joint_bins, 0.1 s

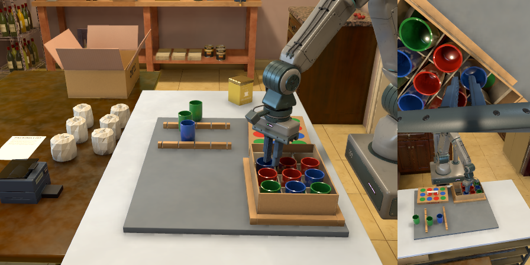R joints -9 19 17 117 -11 44 -11, 459 167 103, 3 -3 -100, 70 -71 4, 17. Torso joints 573. Base. Camera 613 1116 632, 3 -90 -43, -100 -4 0

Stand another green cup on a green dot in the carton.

136 128 128 123 131 134 115 39 128 128 128 128
